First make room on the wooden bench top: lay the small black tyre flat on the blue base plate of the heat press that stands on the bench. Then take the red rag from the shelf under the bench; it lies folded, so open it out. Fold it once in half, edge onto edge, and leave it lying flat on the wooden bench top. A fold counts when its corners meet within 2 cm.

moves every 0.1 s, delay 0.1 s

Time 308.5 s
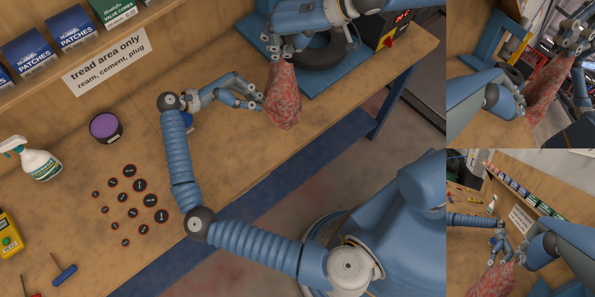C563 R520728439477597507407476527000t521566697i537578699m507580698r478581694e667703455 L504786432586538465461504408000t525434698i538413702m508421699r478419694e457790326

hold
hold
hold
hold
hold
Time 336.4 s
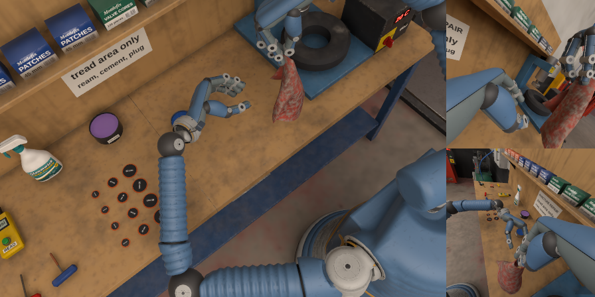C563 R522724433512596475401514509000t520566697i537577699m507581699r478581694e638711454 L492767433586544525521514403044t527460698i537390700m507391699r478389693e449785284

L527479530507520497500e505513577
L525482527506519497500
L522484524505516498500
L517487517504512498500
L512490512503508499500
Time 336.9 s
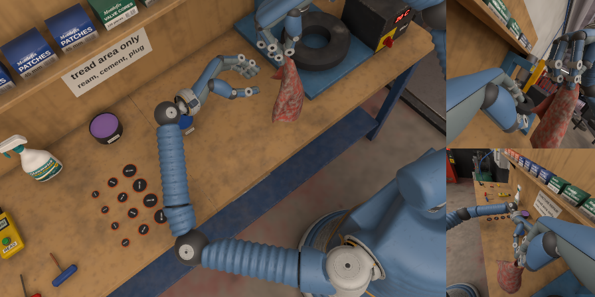C563 R522724433512596475401514509000t520566697i537577699m507581699r478581694e638711454 L501761441592540506497521402044t527460698i537390700m507391699r478389693e451788307

L508494506502504499500
hold
hold
hold
hold
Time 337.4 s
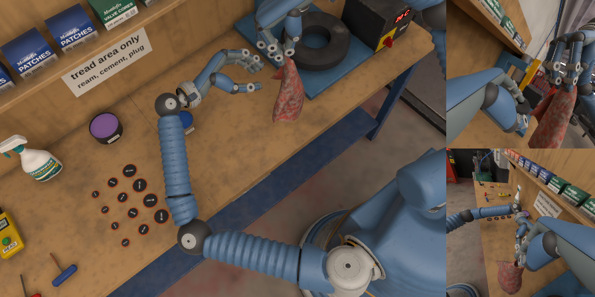C563 R522724433512596475401514509000t520566697i537577699m507581699r478581694e638711454 L503759443592539502492523403044t527460698i537390700m507391699r478389693e453788315

hold
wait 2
L504498499
L508499499
L514500499
L520502498
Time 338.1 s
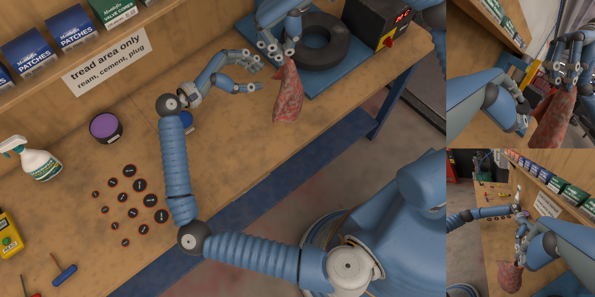C563 R522724433512596475401514509000t520566697i537577699m507581699r478581694e638711454 L504759443592539502492523403044t527460698i537390700m507391699r478389693e453788315

L526503497
L529503497e501510500
L530503497e501509501
L527502497
L521502498
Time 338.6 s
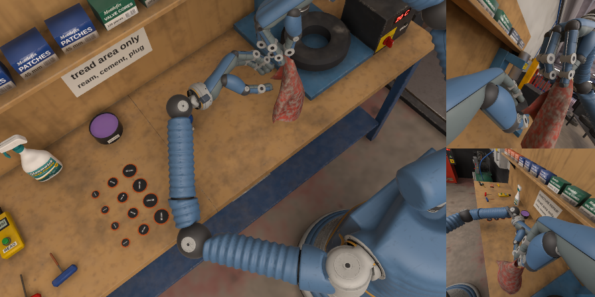C563 R522724433512596475401514509000t520566697i537577699m507581699r478581694e638711454 L514761442592539502492523403044t527460698i537390700m507391699r478389693e452790313

L515501498
hold
hold
L503498499
Lt500496500i500504500m500504500r500504500
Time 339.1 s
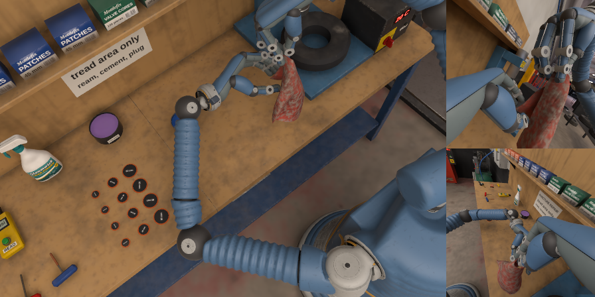C563 R522724433512596475401514509000t520566697i537577699m507581699r478581694e638711454 L518762442592539502492523403044t527460698i537390700m507391699r478389693e452790312

Lt500495500r500505500
Li500505500m500504500
Lt500496500i500505500m500504500r500505500
Lt500496500m500504500r500505500
Li500505500m500504500
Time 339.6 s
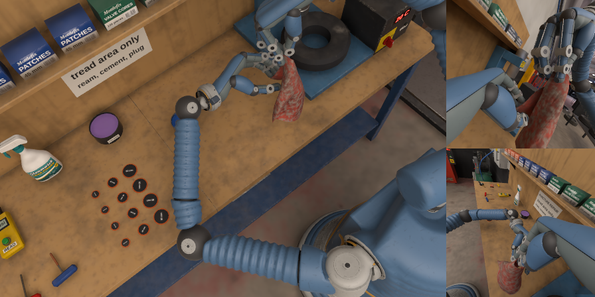C563 R522724433512596475401514509000t520566697i537577699m507581699r478581694e638711454 L518762442592539502492523403032t527455698i537396700m507396699r478396694e452790312

Lt499496500i500505500m500504500r500505500
Lt499496500i500505500m500504500r500505500
Li500505500m500504500
Lt500496500i500505500m500504500r500505500
Lt500496500i500505500m500504500r500505500
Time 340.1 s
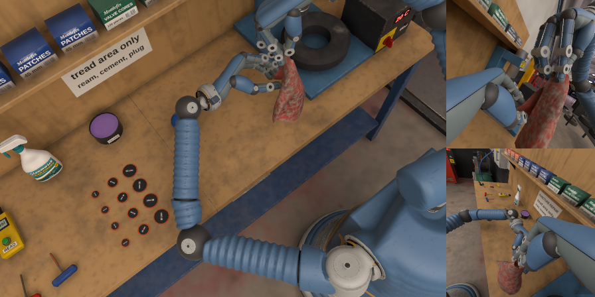C563 R522724433512596475401514509000t520566697i537577699m507581699r478581694e638711454 L518762442592539502492523403020t526449698i537404700m507402699r478403693e452790312

Lt500496500i500505500m500504500r500505500
Lt500496500i500505500m500505500r500505500
Lt500496500i500505500m500505500r500505500
Lt500496500i500505500m500505500r500505500
Lt500496500i500506500m500505500r500505500
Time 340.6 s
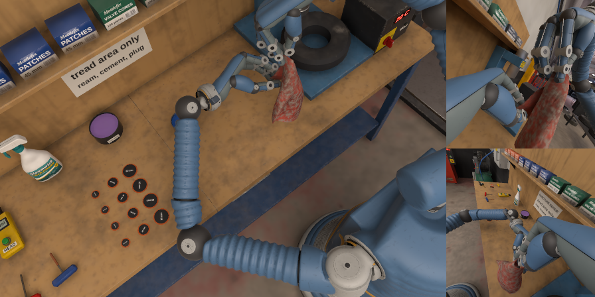C563 R522724433512596475401514509000t520566697i537577699m507581699r478581694e638711454 L518762442592539502492523403006t527443698i537411700m507410699r478411694e452790312

Lt500496500i500506500m500505500r500505500
Lt500496500i500506500m500505500r500505500
Lt500495500i500505499m500505500r500505500
Lt500493500m500505500
Lt500492498i500507498m500502499
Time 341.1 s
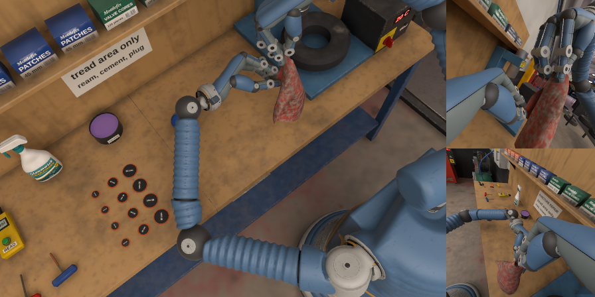C563 R522724433512596475401514509000t520566697i537577699m507581699r478581694e638711454 L518762442592539502492523403000t527441699i537416701m507416700r478418694e452790312

Lt501482494i499512496m500505497
Lt502473490i499517494m500507496
Lt503470489i499518493m500508496
hold
hold
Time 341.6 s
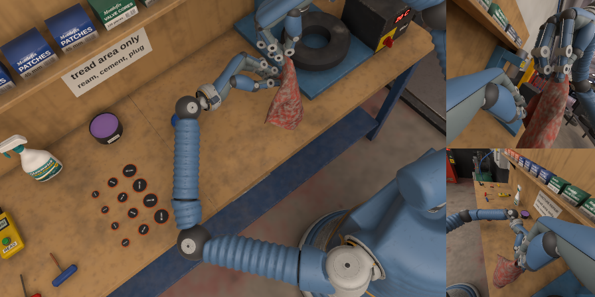C563 R522724433512596475401514509000t520566697i537577699m507581699r478581694e638711454 L518762442592539502492523403000t527439699i538417701m507419698r478420694e452790312

Li497517493m501505498
hold
hold
hold
hold
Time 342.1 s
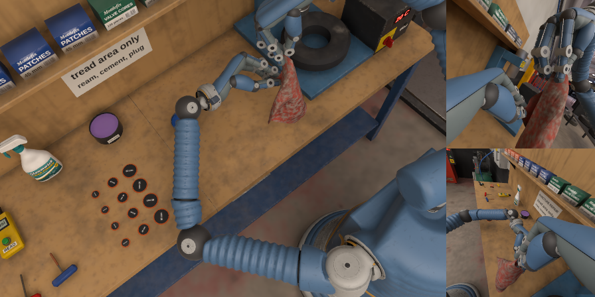C563 R522724433512596475401514509000t520566697i537577699m507581699r478581694e638711454 L518762442592539502492523403000t526438698i537416701m507419699r478420694e452790312

hold
hold
hold
hold
hold
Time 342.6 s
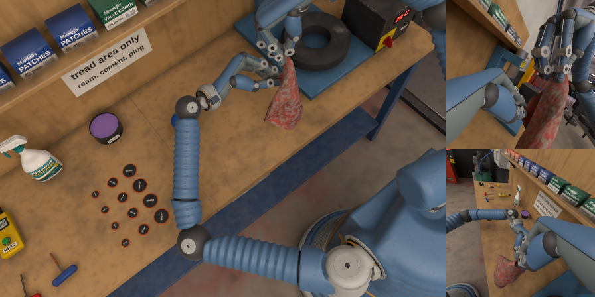C563 R522724433512596475401514509000t520566697i537577699m507581699r478581694e638711454 L518762442592539502492523403000t526438698i537416701m507419699r478420694e452790312

hold
hold
hold
hold
hold
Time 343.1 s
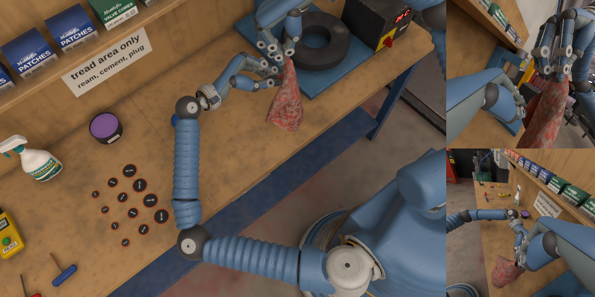C563 R522724433512596475401514509000t520566697i537577699m507581699r478581694e638711454 L518762442592539502492523403000t526438698i537416701m507419699r478420694e452790312

hold
hold
hold
hold
hold
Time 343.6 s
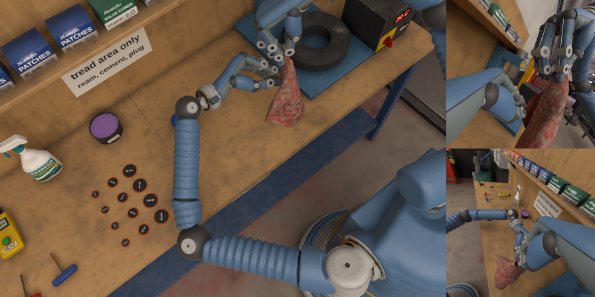C563 R522724433512596475401514509000t520566697i537577699m507581699r478581694e638711454 L518762442592539502492523403000t526438698i537416701m507419699r478420694e452790312

hold
hold
hold
hold
hold
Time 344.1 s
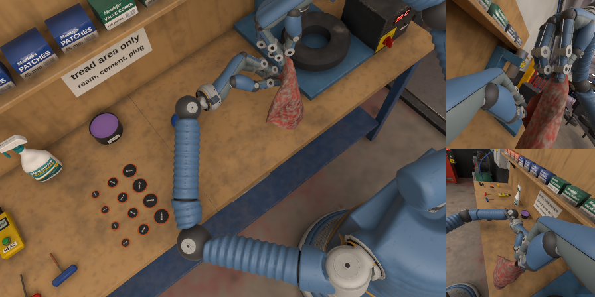C563 R522724433512596475401514509000t520566697i537577699m507581699r478581694e638711454 L518762442592539502492523403000t526438698i537416701m507419699r478420694e452790312

hold
hold
hold
hold
hold
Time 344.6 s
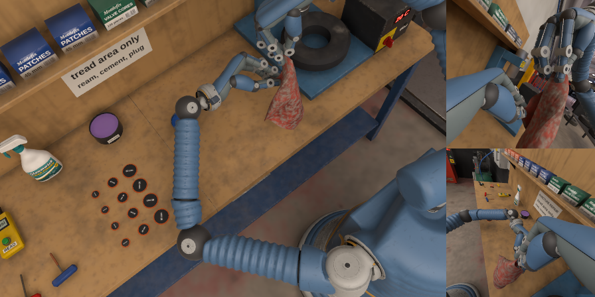C563 R522724433512596475401514509000t520566697i537577699m507581699r478581694e638711454 L518762442592539502492523403000t526438698i537416701m507419699r478420694e452790312

hold
hold
hold
Lt503473490
Lt502483494i500509496m500498499r499493501
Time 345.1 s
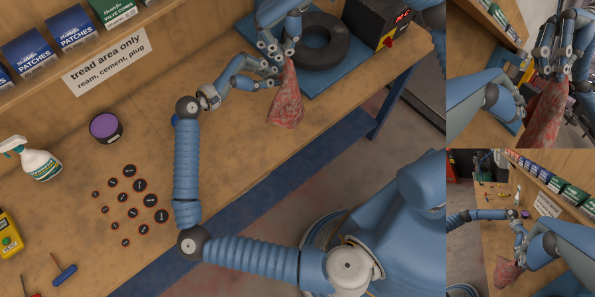C563 R522724433512596475401514509000t520566697i537577699m507581699r478581694e638711454 L518762442592539502492523403000t526438698i537416701m507419699r478420694e452790312

Lt501504498i500490499m500487500r499480501
Lt500521500i500479500m501480500r500475500
Lt500525501i499475499m501475501r501483499
Li500481500m500484501r501488499
Lt500507500i500492499m500491500r500493500
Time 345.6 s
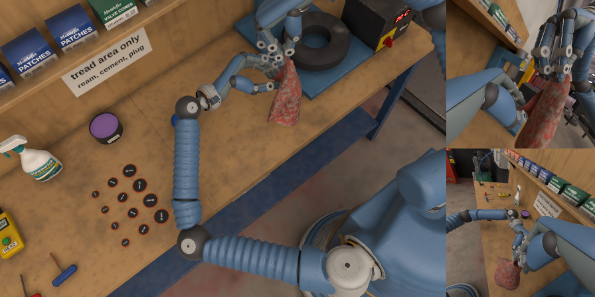C563 R522724433512596475401514509000t520566697i537577699m507581699r478581694e638711454 L518762442592539502492523403030t526454698i537397700m507399699r478396694e452790312

Li500499500
Lt500499500
hold
hold
L501498500
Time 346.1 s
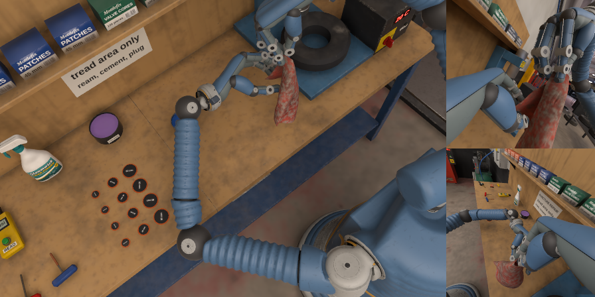C563 R522724433512596475401514509000t520566697i537577699m507581699r478581694e638711454 L518762442592539502492523403045t526461698i537390700m507390699r478389694e452790312

hold
L500498500
hold
hold
L500498499
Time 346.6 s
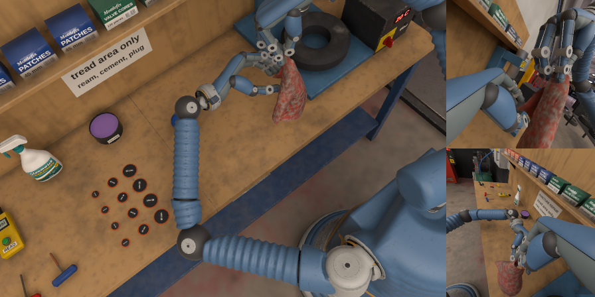C563 R522724433512596475401514509000t520566697i537577699m507581699r478581694e638711454 L518762442592539502492523403044t526461698i537390700m507390699r478389694e452790312

R502498500502500501500 L497497500
R503498501504500502500 L493496500
R503497502508501505500 L487496500
R504496503512502507500 L481495500
R505496504516503508500 L475495501
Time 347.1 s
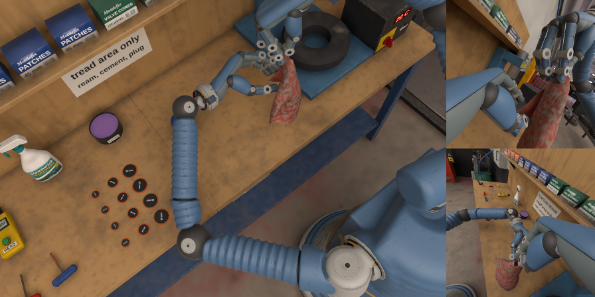C563 R522724434509598480401511510000t520566697i537577699m507581699r478581694e641710454 L515761442592539502492523403044t526461698i537390700m507390699r478389694e452790312

R505496504519503509500 L470494501e503500512
R505496505521504510500 L468496502500499500500
R505496505522504510500 L469498502499497500500
R505496506522505510500 L471502502499495500500
R504497506522506509500 L474504501498494500500
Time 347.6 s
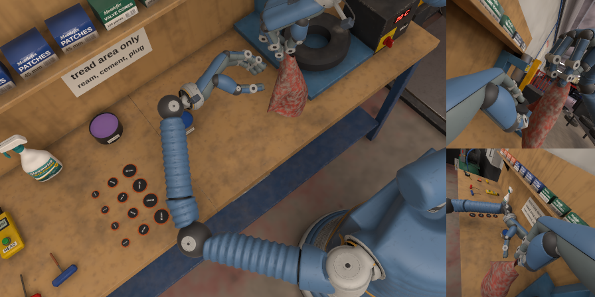C563 R522723437497600504401497516000t520566697i537577699m507581699r478581694e650705454 L503760443592538503493523403044t526460698i537390700m507390699r478389694e453789314

R504497506521507508500 L475508501498492500500
R503498506521507508500 L477509502498492499500
R503499506521508507500 L477511502498491499500
R503499506522508507500 L478510502498490499500
R503499506521509505500 L480510502498490499500
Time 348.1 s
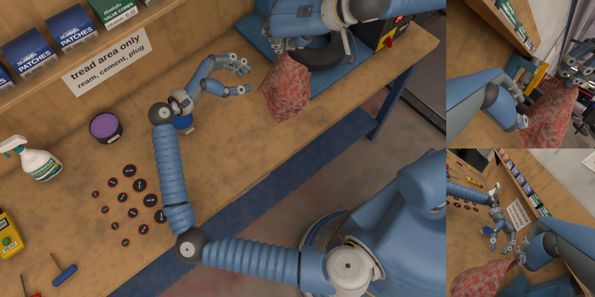C563 R522722441488593535405479522000t520566697i537577699m507581699r478581694e659698450 L493763444592537511503521402044t526460698i537390700m507390699r478389694e451789309

R502499505521509504500 L482508501498490499500e499507486
R501499506520509502500 L484507501498490499500
R500500507520510500500 L486507501498489499500
R500500508520511499500 L486506500498489499500
R500499507520511498500 L488506500498489499500
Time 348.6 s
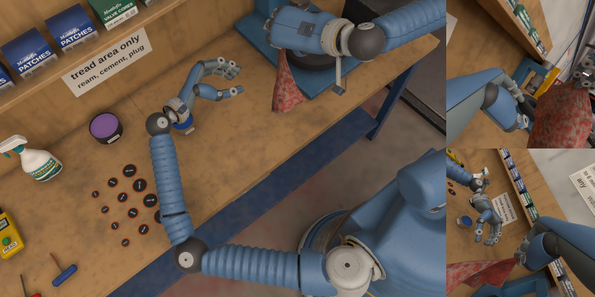C563 R522722446491576564410466527000t520565697i537577699m507581699r478581694e658689439 L484767446590536524519517403044t526460698i537390700m507390699r478389694e450790299

R500499507519511497500 L489504499498489499500
R500499507518511496500 L491504500498490499500
R499500508517511494500 L493503500499490499500
R499500508516510493500 L495502500499491499500
R499500508515510491500 L496502499499492499500
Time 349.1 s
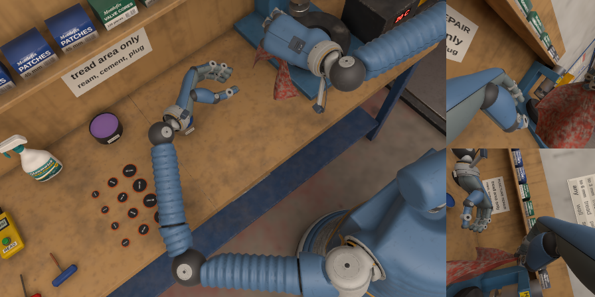C563 R522721451506557582412463532000t520566697i537577699m507581699r478581694e648684427 L479770447586535536533514407044t526460698i537390700m507390699r478389694e449789291

R499500508515509491500 L498501498499492499500
R499500508514509490500 L498500499499492499500
R499501508514509490500 L499500498499492499500
R499500507513509489500 L499500499499493499500
R499501506512508488500e467508480 L499499499499495499500
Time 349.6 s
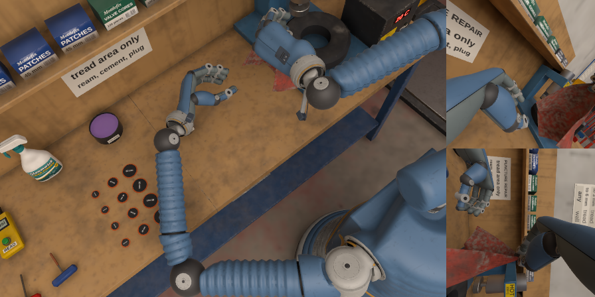C563 R522721455524538589412469537000t520566697i537577699m507581699r478581694e636682416 L477771447582534545544512411044t526460698i537390700m507390699r478389694e449787284

R499500505511507486500 L501499499499497500500
R499501505510506484500 L501498500499498500500
R500501505510505483500
R500501503509505482500 L502498500500499500500
R500502502509505481500 L502498499
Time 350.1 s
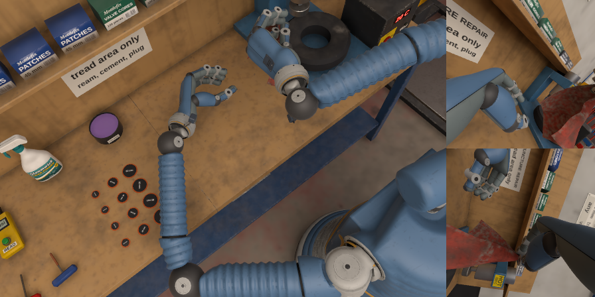C563 R522720457538520590411481542000t520566697i537577699m507581699r478581694e628684410 L476771447581534548548511413044t526460698i537390700m507390699r478389694e449786282

R500502502508505481500
R500502503508504483500
R501502503507504485500
R502501502505503489500
R502500501503502492500
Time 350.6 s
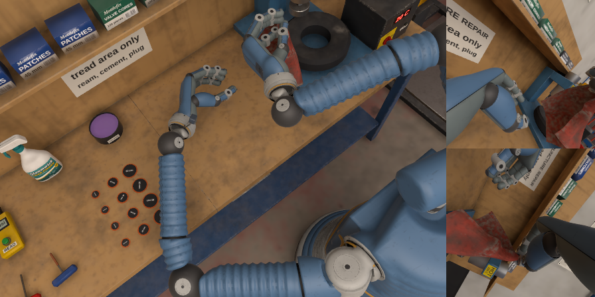C563 R522720458547497588412500547000t520566697i537577699m507581699r478581694e619687402 L476771447580534549548511413044t526460698i537390700m507390699r478389694e449786282

R502499500
hold
hold
R502498500500500500500
hold
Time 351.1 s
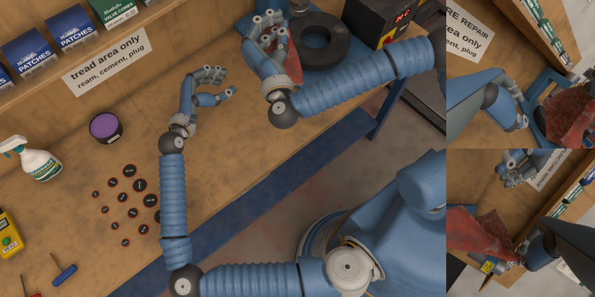C563 R522720458548493587413503548000t520566697i537577699m507581699r478581694e619687402 L476771447580534549548511413044t526460698i537390700m507390699r478389694e449786282

hold
R502499500
hold
hold
hold
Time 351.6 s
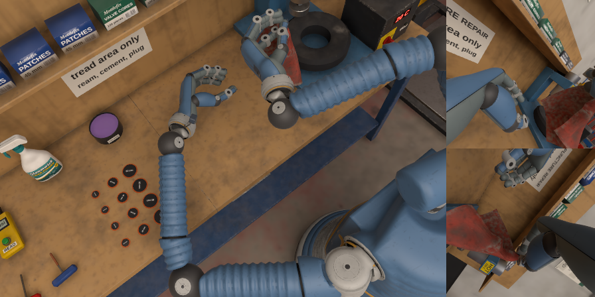C563 R522720458548493587413504548000t520566697i537577699m507581699r478581694e618687402 L476771447581534549548511413044t526460698i537390700m507390699r478389694e449786282

hold
hold
hold
hold
hold
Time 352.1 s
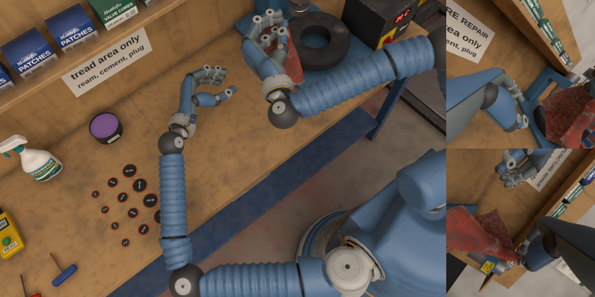C563 R522720458548493587413504548000t520566697i537577699m507581699r478581694e619687402 L476771447580534549548511413044t526460698i537390700m507390699r478389694e449786282

hold
hold
hold
hold
hold
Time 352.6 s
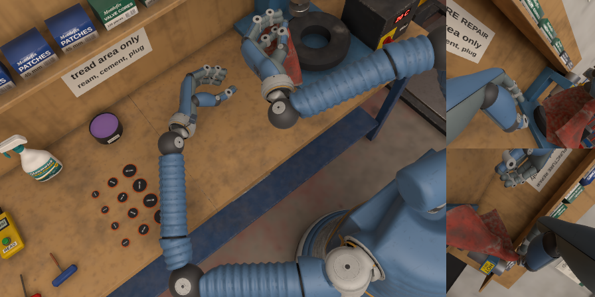C563 R522720458548493587413504548000t520566697i537577699m507581699r478581694e619687402 L476771447580534549548511413044t526460698i537390700m507390699r478389694e449786282

hold
hold
hold
hold
hold
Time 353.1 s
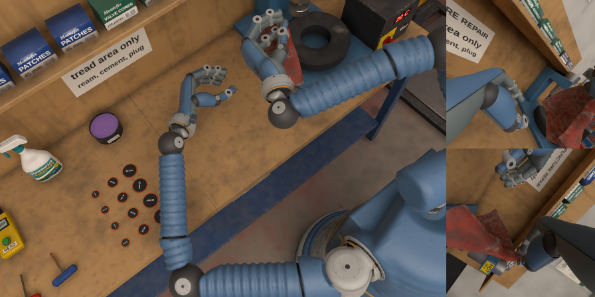C563 R522720458548493587413504548000t520566697i537577699m507581699r478581694e619687402 L476771447580534549548511413044t526460698i537390700m507390699r478389694e449786282

hold
hold
hold
hold
hold
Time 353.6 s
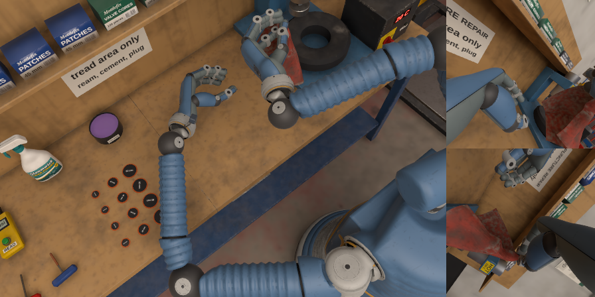C563 R522720458548493587413504548000t520566697i537577699m507581699r478581694e619687402 L476771447580534549548511413044t526460698i537390700m507390699r478389694e449786282

hold
hold
hold
hold
hold
